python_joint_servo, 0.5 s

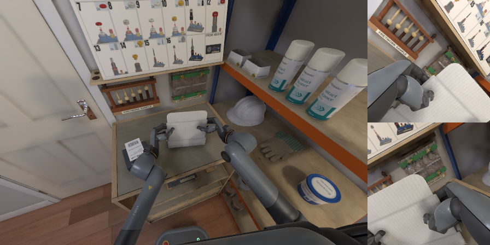R joints -10 30 -18 125 26 -35 74, 543 -138 166, 33 83 -44, 93 -38 -2, 3, tips 17 43 120, 25 62 123, 6 62 124, -13 41 58. L joints -12 5 -32 108 -17 -11 103, 543 -2 170, 46 -88 -9, -88 -47 2, 1, tips 17 -44 120, 25 -61 123, 6 -60 123, -13 -41 58. Torso joints 779. Base. Head -7 47. Camera 129 -10 653, 68 -8 -73, -12 -99 0
right.servo_j([-0.173, 0.516, -0.306, 2.175, 0.452, -0.610, 1.288])
right.gripper.move(0.003)
right.move_thumb(0.017, 0.043, 0.120)
right.move_index(0.025, 0.062, 0.123)
right.move_middle(0.006, 0.062, 0.124)
right.move_ring(-0.013, 0.041, 0.058)
left.servo_j([-0.211, 0.079, -0.553, 1.889, -0.303, -0.199, 1.801])
left.gripper.move(0.001)
left.move_thumb(0.017, -0.044, 0.120)
left.move_index(0.025, -0.061, 0.123)
left.move_middle(0.006, -0.060, 0.123)
left.move_ring(-0.013, -0.041, 0.058)
torso.move(0.779)
base.move(0.000, 0.000, 0.000)
head.move(-0.121, 0.819)

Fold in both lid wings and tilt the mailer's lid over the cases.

right.servo_j([0.029, 0.573, -0.291, 2.106, 0.622, -0.935, 1.431])
right.gripper.move(0.000)
right.move_thumb(0.019, 0.060, 0.113)
right.move_index(0.024, 0.051, 0.120)
right.move_middle(0.006, 0.046, 0.117)
right.move_ring(-0.013, 0.043, 0.057)
left.servo_j([-0.029, 0.222, -0.597, 1.944, -0.135, -0.584, 1.965])
left.gripper.move(0.000)
left.move_thumb(0.019, -0.062, 0.113)
left.move_index(0.024, -0.050, 0.119)
left.move_middle(0.006, -0.045, 0.116)
left.move_ring(-0.013, -0.042, 0.057)
torso.move(0.778)
